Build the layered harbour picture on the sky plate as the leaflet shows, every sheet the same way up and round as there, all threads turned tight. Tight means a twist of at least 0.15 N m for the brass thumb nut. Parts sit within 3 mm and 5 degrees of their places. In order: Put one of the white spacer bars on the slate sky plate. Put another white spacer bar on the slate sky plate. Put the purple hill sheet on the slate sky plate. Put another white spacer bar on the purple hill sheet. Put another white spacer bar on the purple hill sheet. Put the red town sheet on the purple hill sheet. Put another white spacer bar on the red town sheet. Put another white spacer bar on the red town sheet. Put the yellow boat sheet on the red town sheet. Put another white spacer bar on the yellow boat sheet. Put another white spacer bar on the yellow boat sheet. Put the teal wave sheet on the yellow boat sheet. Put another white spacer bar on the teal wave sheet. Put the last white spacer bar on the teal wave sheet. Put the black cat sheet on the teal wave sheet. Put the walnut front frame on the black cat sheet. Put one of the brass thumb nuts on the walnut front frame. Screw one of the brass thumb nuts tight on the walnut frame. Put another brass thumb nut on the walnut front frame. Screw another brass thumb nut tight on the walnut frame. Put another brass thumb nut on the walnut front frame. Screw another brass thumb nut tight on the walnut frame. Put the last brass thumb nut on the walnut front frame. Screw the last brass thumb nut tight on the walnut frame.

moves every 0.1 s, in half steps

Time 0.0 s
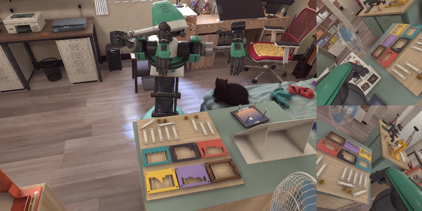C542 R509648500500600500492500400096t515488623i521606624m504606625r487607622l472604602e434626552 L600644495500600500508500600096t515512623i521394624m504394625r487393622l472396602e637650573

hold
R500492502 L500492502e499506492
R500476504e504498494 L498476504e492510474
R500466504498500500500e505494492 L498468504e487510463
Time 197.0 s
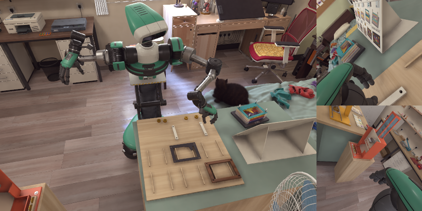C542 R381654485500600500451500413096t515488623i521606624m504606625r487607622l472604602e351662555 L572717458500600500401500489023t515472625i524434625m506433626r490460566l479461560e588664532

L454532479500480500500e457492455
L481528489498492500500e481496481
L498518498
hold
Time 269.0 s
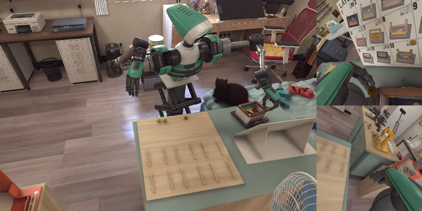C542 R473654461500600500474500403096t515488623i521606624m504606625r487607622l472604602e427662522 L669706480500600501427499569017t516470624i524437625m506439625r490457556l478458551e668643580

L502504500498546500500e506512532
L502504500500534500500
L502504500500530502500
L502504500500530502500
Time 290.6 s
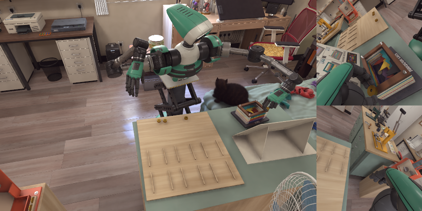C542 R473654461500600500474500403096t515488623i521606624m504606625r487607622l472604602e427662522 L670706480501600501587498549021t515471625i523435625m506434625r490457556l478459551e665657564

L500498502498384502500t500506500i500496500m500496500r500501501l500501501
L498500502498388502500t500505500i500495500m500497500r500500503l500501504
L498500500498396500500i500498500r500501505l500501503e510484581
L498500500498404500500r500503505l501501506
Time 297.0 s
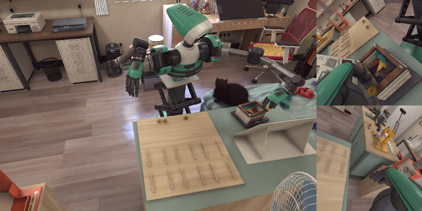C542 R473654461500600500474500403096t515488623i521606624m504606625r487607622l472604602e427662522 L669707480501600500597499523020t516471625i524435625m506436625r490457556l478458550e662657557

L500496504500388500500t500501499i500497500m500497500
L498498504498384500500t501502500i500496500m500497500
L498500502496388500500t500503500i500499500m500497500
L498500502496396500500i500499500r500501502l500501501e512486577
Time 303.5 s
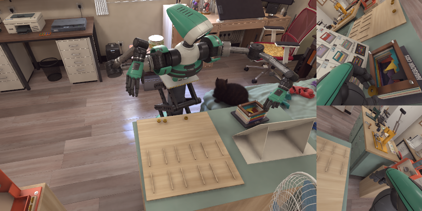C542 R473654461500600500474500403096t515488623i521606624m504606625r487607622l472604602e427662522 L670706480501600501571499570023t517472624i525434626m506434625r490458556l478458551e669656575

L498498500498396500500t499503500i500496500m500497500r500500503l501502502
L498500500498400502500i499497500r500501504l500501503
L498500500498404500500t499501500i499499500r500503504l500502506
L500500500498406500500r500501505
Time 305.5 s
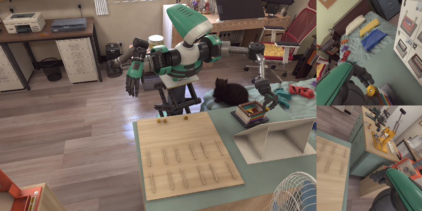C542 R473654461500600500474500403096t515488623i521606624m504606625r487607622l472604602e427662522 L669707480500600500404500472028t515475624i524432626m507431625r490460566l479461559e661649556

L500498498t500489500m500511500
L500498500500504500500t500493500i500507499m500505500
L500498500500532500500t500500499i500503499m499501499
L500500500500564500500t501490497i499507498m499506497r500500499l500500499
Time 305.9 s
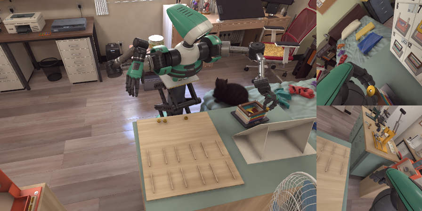C542 R473654461500600500474500403096t515488623i521606624m504606625r487607622l472604602e427662522 L669707480500600500401500487019t516471625i524437626m506436626r490460566l479461559e662648558

L500500502500586500500t502480492i498511496m499510495r500500497l500500497e531494574
L500500502500596500500t502473490i498514495m500513494l501500497
L500500502500592500500t501475490r500500497
L500500500500580500500t500475490r500500497l501499498
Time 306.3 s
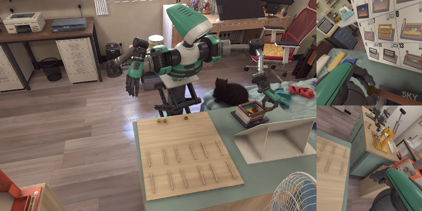C542 R473654461500600500474500403096t515488623i521606624m504606625r487607622l472604602e427662522 L669707480500600501410500543015t517468624i525439625m506438625r491460563l479461556e668649573

L500500500498564500500l500500498
L500500500498552502500r500500497l500500498
L500500500500548502500t499475490r499500497l500500498e504500532
L502500500500546500500
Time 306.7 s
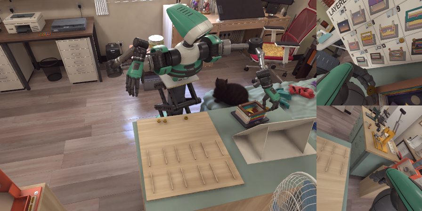C542 R474654461500600500474500403096t515488623i521606624m504606625r487607622l472604602e427661522 L669707480500600500435500576014t517468624i525439625m506438625r490460559l479460554e670651583

L500500500500546500500r500499498l500499498
L502500500500546500500
L502500498500546500500
L502500500500546500500r499499499l500499499
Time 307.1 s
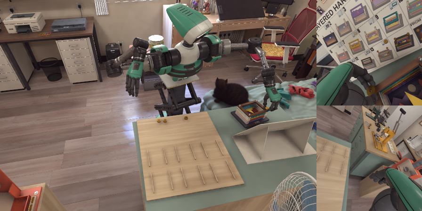C542 R473654461500600500474500403096t515488623i521606624m504606625r487607622l472604602e427661522 L669707480500600500467500594014t517468624i525439625m506438625r490459557l479459552e670652587

L502500500500546500500
L502500498500546502500
L500500500500546502500t498475490r500498499
L500500500500546500500
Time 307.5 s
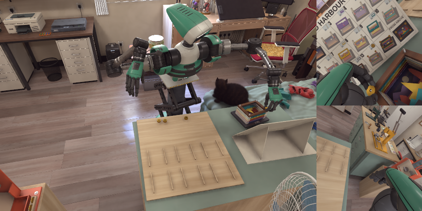C542 R473654461500600500474500403096t515488623i521606624m504606625r487607622l472604602e427661522 L669707481500600500499500600014t517468624i525439625m506438625r490457556l478458551e670654588

L500500498500546500500
L500498498500548500500
L500498500500548500500
L500500500500544500500e499500480
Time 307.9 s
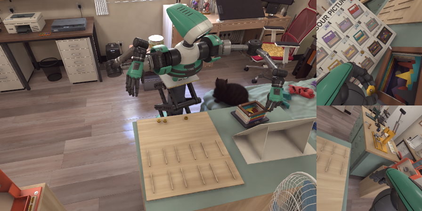C542 R474654461500600500474500403096t515488623i521606624m504606625r487607622l472604602e427661522 L669707480500600500532500595014t518468624i525439625m506439625r490457556l478458551e670655586

L500498498500528500500
L500498498500512500500
Lt496475490i497513496m500510496
hold
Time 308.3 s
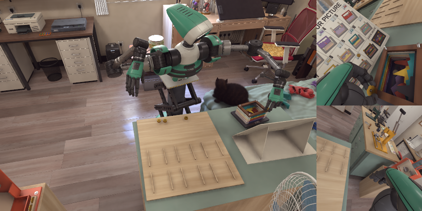C542 R473654461500600500474500403096t515488623i521606624m504606625r487607622l472604602e427662522 L670707480500600500540500592014t517468624i525439625m506439625r490457556l478458551e670655584

L500498500500502500500
L500500500500518500500
L500500500500538500500
L498500500502548500500
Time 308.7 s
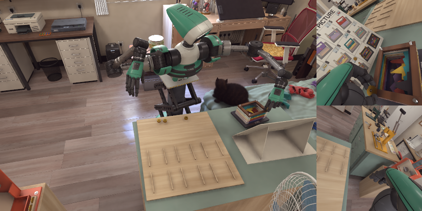C542 R473654461500600500474500403096t515488623i521606624m504606625r487607622l472604602e427662522 L670707480500600499555501583014t516468624i525439626m506438625r490457556l478458551e670656581

L500500498502550500500
L498498500500548500500
L498498500500548500500
L498498500502550500500e484500449
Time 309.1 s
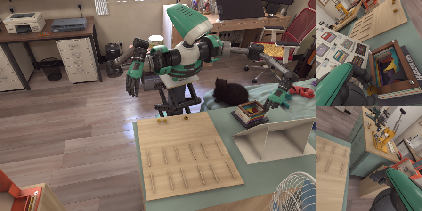C542 R474654461500600500474500403096t515488623i521606624m504606625r487607622l472604602e427662522 L670707480500600500580501560015t518468624i525438626m506439625r490457556l478458551e668657573

L498498500502546500500t495475490i497514494
L498498502500530500500
hold
L498498502500504498500
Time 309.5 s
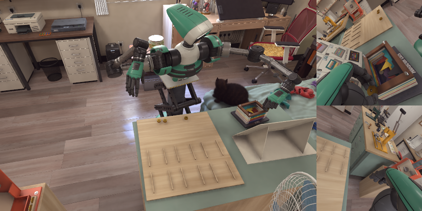C542 R473654461500600500474500403096t515488623i521606624m504606625r487607622l472604602e427662522 L670707480499600500589501546015t519468624i524439625m506439625r490457556l478458551e666658566

hold
Lt492475490
hold
hold
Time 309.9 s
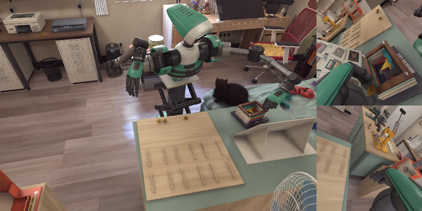C542 R473654461500600500474500403096t515488623i521606624m504606625r487607622l472604602e427662522 L669707480500600500589500545015t518469624i524439625m506438625r490457556l478458551e666657566

L500498502500516500500
L500498500500530500500
L500498498500536500500
L500498498500536500500
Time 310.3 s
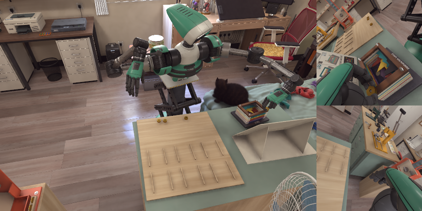C542 R473654461500600500474500403096t515488623i521606624m504606625r487607622l472604602e427662522 L669707481500600500596500528015t518468624i524439625m507438625r490457556l478458551e664658561

L500498498500524500500
Lt491475490i497513496
hold
hold
L500500500500500500500
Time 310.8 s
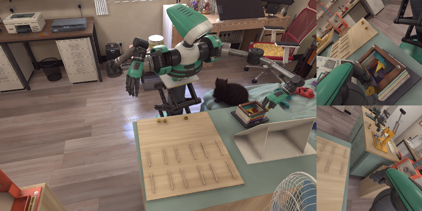C542 R473654461500600500474500403096t515488623i521606624m504606625r487607622l472604602e427662522 L669707481500600500598500521014t518468624i524439625m506438625r490457556l478458551e662658557

Lt490476489
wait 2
Lt495485495i499507498m500507497
L502498496t499497500i500501500m500501500
L502498496500502498500t500501500i500499500m500499500
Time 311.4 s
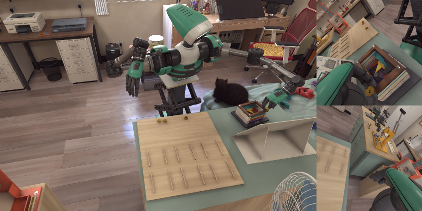C542 R473654461500600500474500403096t515488623i521606624m504606625r487607622l472604602e427662522 L669707481499600500598501521016t518469624i524439626m506437625r490457556l478458551e663658558

Lt499501500i500499500m500499500
Lt498502500i499499500m500498500
Lt499502500i499498500m500498500
Lt498505500i500494500m500494500r500502502l500501502
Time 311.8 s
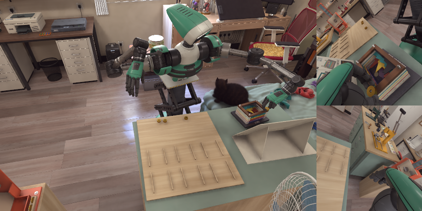C542 R473654461500600500474500403096t515488623i521606624m504606625r487607622l472604602e427662522 L669707480500600500598500521021t518472624i523436626m506435626r490457556l478458551e662658557

Lt497505500i500493499m500496500r500503504l501502503
Lt497503500i500495500r500502507l501503504
Li500499500l501501505
Lr500500504
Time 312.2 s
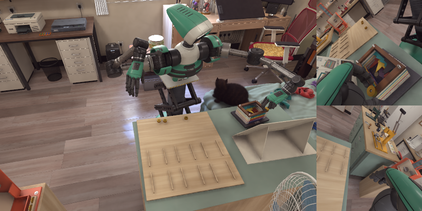C542 R473654461500600500474500403096t515488623i521606624m504606625r487607622l472604602e427662522 L669707480500600500598500521030t515476624i523430626m506431626r490460562l479461556e662658557

L500498500l500500503
L500492500r500500502
L500480500r500500502l500500502
L486472501
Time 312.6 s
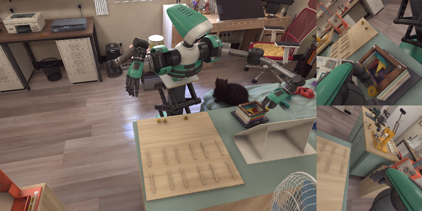C542 R473654461500600500474500403096t515488623i521606624m504606625r487607622l472604602e427662522 L670705480500600500598500521030t515476624i523431626m506431626r490460565l479461559e662657557

L456468501
L422472502
L394484500500502500500e512492527
L376494499e508490522
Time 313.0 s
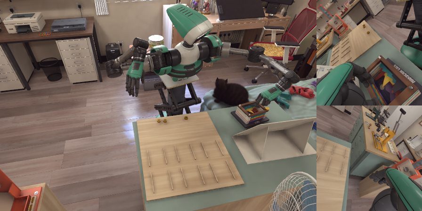C542 R473654461500600500474500403096t515488623i521606624m504606625r487607622l472604602e427662522 L655700480501600500598499520030t515476624i523431626m506431626r490460566l479461560e664656562

L368498500
L368498502
L368500502
L368500500500502502500e490494479
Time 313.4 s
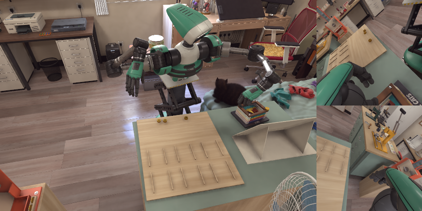C542 R473654461500600500474500403096t515488623i521606624m504606625r487607622l472604602e427661522 L628700480501600500598499520030t515476624i523431626m506431626r490460566l479461560e665655562

L367504498e486490469
L367510498e481494463
L370518499e477498458
L372522499e470496452
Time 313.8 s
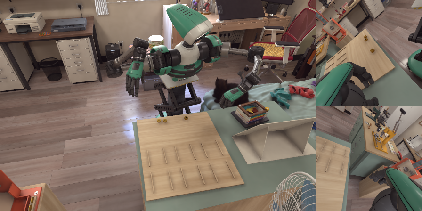C542 R473654461500600500474500403096t515488623i521606624m504606625r487607622l472604602e427662522 L604701479501600500598499519030t515476624i523431626m506431626r490460566l479461560e661653555

L372530499e464502444
L372532499498502500500e458502441
L372534499e449502437
L373532497e441502436
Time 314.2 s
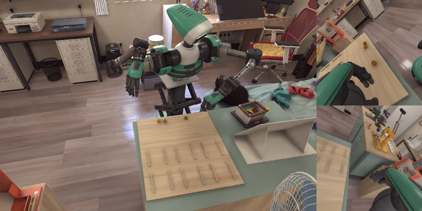C542 R473654461500600500474500403096t515488623i521606624m504606625r487607622l472604602e427662522 L577707479501600500598499518030t515476624i523431626m506431626r490460566l479461560e652653543

L373534497e433502437
L380534499e430502441
L398532499e434504451
L424532497e449512464
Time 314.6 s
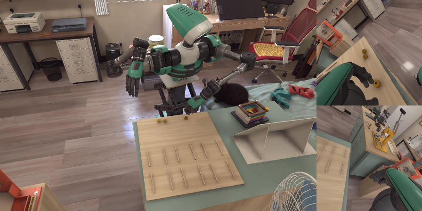C542 R473654461500600500474500403096t515488623i521606624m504606625r487607622l472604602e427661522 L549715479501600500598499517030t515476624i523431626m506431626r490460566l479461560e638653531

L458532497e470514480
L484526499e487512491
L498512500500502502500e498506498
hold
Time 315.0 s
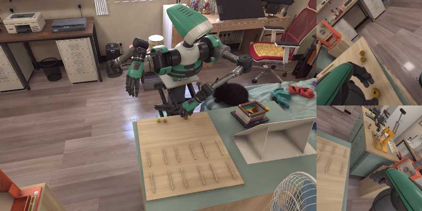C542 R473654461500600500474500403096t515488623i521606624m504606625r487607622l472604602e427662522 L543720479500600501599500517030t515476624i523431626m506431626r490460566l479461560e634656528

hold
hold
hold
L500506498
L500512498
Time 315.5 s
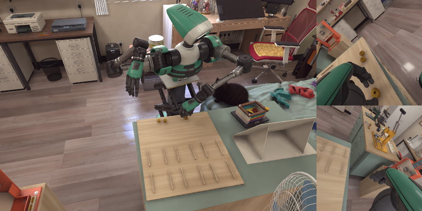C542 R473654461500600500474500403096t515488623i521606624m504606625r487607622l472604602e427662522 L543720478500600501599500517030t515476624i523431626m506431626r490460566l479461560e634656528

L500516498
L500518500
L500518502
L500514502
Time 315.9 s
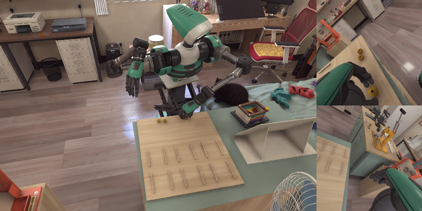C542 R473654461500600500474500403096t515488623i521606624m504606625r487607622l472604602e427662522 L543724478500600501599500517030t515476624i523431626m506431626r490460566l479461560e634658527

L500506500498500500500
hold
hold
hold
Lt500495500i500506500m500506500
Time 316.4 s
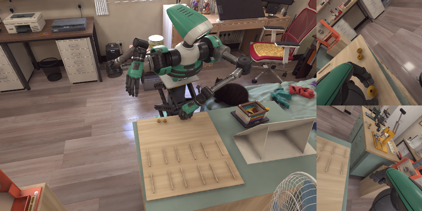C542 R473654461500600500474500403096t515488623i521606624m504606625r487607622l472604602e427662522 L543725478500600500599500517030t515476624i523431626m506431626r490460566l479461560e634659527

hold
Lt500495500i500506500m500506500
Lt500495500i500504500m500504500
Lt500498499i500502499m500502499
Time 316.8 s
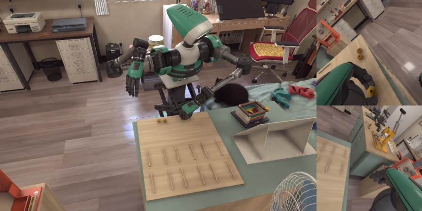C542 R473654461500600500474500403096t515488623i521606624m504606625r487607622l472604602e427662522 L543725478500600500599500517019t515471625i524437626m507437626r490460566l479461560e634658527

Lt500494498i500503499m500503498r500500499l500500499
Lt501489497i499505498m499505497r500500497l501500497
Lt501488497
Li499505498m500506498r500500497l501499497
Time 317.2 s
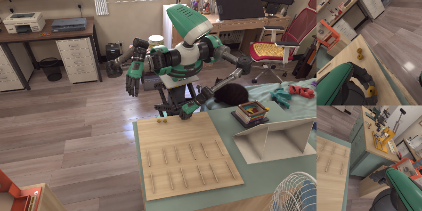C542 R473654461500600500474500403096t515488623i521606624m504606625r487607622l472604602e427662522 L543725478500600500599500517018t515470624i523438625m506437625r490460563l479461557e634658527

Lr500500497l501500498
Ll500500498
Lr500500497l500500498
hold
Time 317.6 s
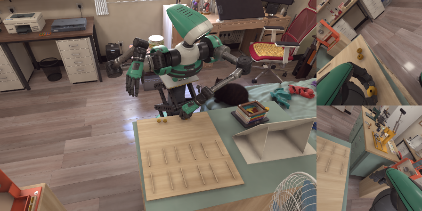C542 R473654461500600500474500403096t515488623i521606624m504606625r487607622l472604602e427662522 L543725478500600500599500517017t515470624i524438625m507438625r490460560l479460554e634659527

L502492500r500499497l500499498
L502482500
L510462497500488500500
L527444490500470500500r500499498l500499498e521448519
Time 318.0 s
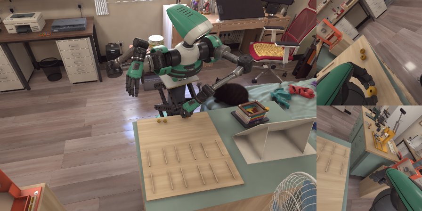C542 R473654461500600500474500403096t515488623i521606624m504606625r487607622l472604602e427662522 L545719477500600500597500522017t515470624i524438625m507438625r490459558l479459553e635656528

L551438482500448500500e535424534
L572450475500428498500
L586464472500414500500r499499499
L590468469500408500500
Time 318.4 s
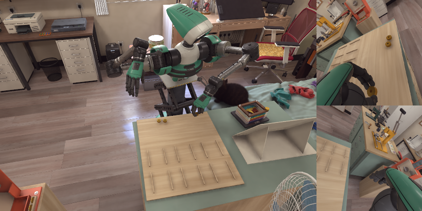C542 R473654461500600500474500403096t515488623i521606624m504606625r487607622l472604602e427662522 L560710472500600500573500568017t515470624i524438625m507438625r490458556l478458551e642640536

L590470469500406500500e503420542
L588470470498408500500e494432534
L588472470498408498500
L586472474500406498500
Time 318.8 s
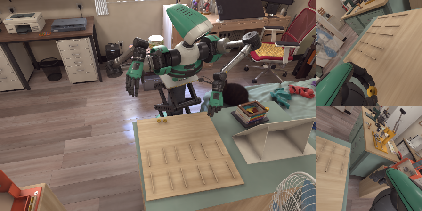C542 R473654461500600500474500403096t515488623i521606624m504606625r487607622l472604602e427662522 L579704466500600500516500599017t515470624i524438625m507438625r490458556l478458551e642626544

L585476478500406498500e482470505
L583480482500408498500e476472500
L581482486500408498500e471478492
L580486490500406498500e471488486
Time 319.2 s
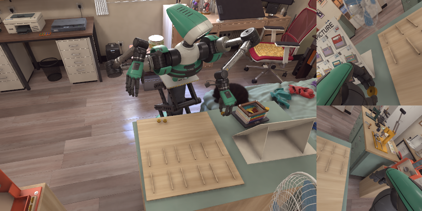C542 R473654461500600500474500403096t515488623i521606624m504606625r487607622l472604602e427662522 L596700463499600500451500587017t515470624i524438625m507438625r490458556l478458551e639621545

L576488495500406498500e469490482
L574490501500408498500e470498478
L572490503500408498500e472504476
L571498507502408498500e486526471
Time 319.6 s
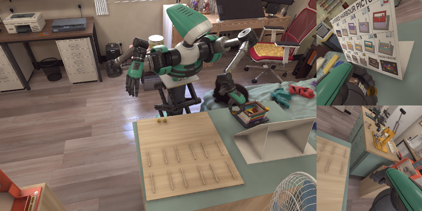C542 R473654461500600500474500403096t515488623i521606624m504606625r487607622l472604602e427662522 L612698463500600499408500539017t515470624i524438625m507438625r490458556l478458551e633620541

L567500511502408500500e498542468
L567502513502408500500e504550470
L567502515502406500500e500548472
L565504515502406500500e492540474
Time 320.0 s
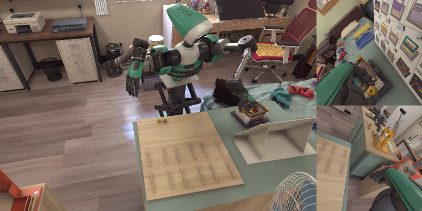C542 R473654461500600500474500403096t515488623i521606624m504606625r487607622l472604602e427662522 L626698465500600499404500473017t515470624i524438625m507438625r490458556l478458551e634629536

L563504515502412500500
L557504514500420500500
L545510511500440500500
L527518506500464500500
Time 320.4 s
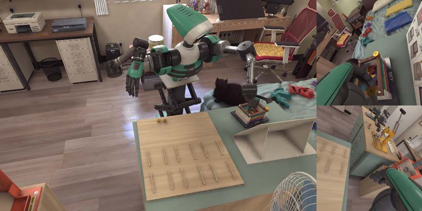C542 R473654461500600500474500403096t515488623i521606624m504606625r487607622l472604602e427662522 L636699468500600500427500432017t515470624i524438625m507438625r490458556l478458551e633636532

L512518503500484500500
hold
hold
L498498500500500500500
hold
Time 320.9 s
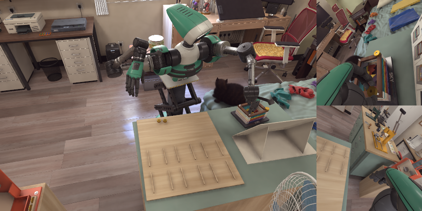C542 R473654461500600500474500403096t515488623i521606624m504606625r487607622l472604602e427662522 L638702468500600500432500426017t515470624i524438625m507438625r490458556l478458551e633638531

hold
L502502500502500502500
L502506500502500506500
L500510500
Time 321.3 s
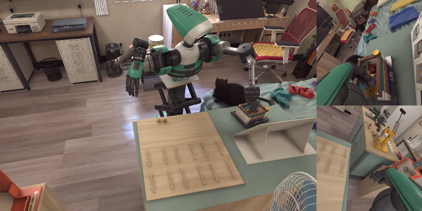C542 R473654461500600500474500403096t515488623i521606624m504606625r487607622l472604602e427662522 L638703468498600501432499426017t515470624i524438625m507438625r490458556l478458551e633639531

L500512500500500504500
L500512500
L500508500
L500504500
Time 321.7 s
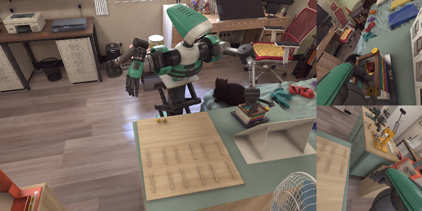C542 R473654461500600500474500403096t515488623i521606624m504606625r487607622l472604602e427662522 L638705468497600501432499426017t515470624i524438625m507438625r490458556l478458551e633640530

hold
L500500500
hold
L500500500t501488497m499506498r500499500
L500502500500500496500t501487496i499505499
L498506500498506494500
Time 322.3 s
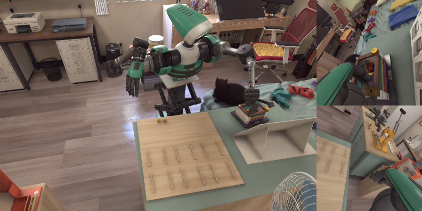C542 R473654461500600500474500403096t515488623i521606624m504606625r487607622l472604602e427662522 L638706468499600501432500427017t515470624i523438625m506437625r490457556l478458551e633641530

L498506500498534494500e511478515
L500500502500568498500m500507497
L502500502500596500500e541456545
L502502502500610500500
